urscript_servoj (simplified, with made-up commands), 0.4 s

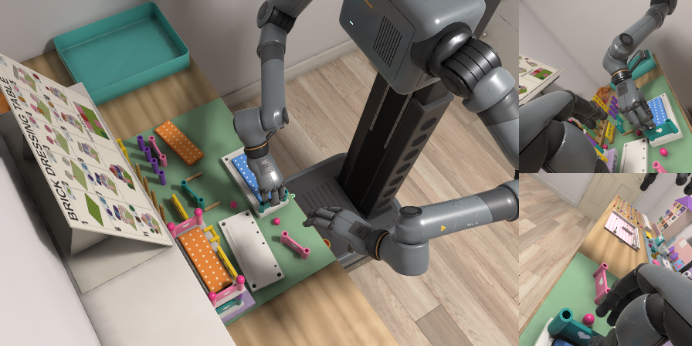R joints 22 21 -55 100 51 -57 -30, 418 90 98, -2 8 -100, 7 99 8, 23, tips 17 27 124, 25 66 125, 6 66 124, -13 40 67. L joints -27 58 18 123 111 -66 -65, 392 310 256, 14 -31 -94, -37 87 -34, 96, tips 17 13 122, 29 -106 123, 6 -107 125, -18 -107 121. Torso joints 779. Base. Camera 860 647 1415, -29 -41 -86, -87 49 6
right: servoj([0.3811, 0.3698, -0.9593, 1.7408, 0.8834, -0.9912, -0.5293])
right: rq_move(195)
right: set_thumb([0.017, 0.027, 0.124])
right: set_index([0.025, 0.066, 0.125])
right: set_middle([0.006, 0.066, 0.124])
right: set_ring([-0.013, 0.040, 0.067])
left: servoj([-0.4642, 1.0095, 0.3142, 2.1405, 1.9381, -1.1437, -1.1279])
left: rq_move(0)
left: set_thumb([0.017, 0.013, 0.122])
left: set_index([0.029, -0.106, 0.123])
left: set_middle([0.006, -0.107, 0.125])
left: set_ring([-0.018, -0.107, 0.121])
set_torso([0.779])
set_base([0.000, 0.000, 0.0000])

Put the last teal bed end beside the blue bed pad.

right: servoj([0.2816, 0.4060, -0.8562, 1.8303, 0.6920, -0.9496, -0.2920])
left: servoj([-0.4652, 1.0093, 0.3151, 2.1415, 1.9379, -1.1435, -1.1278])
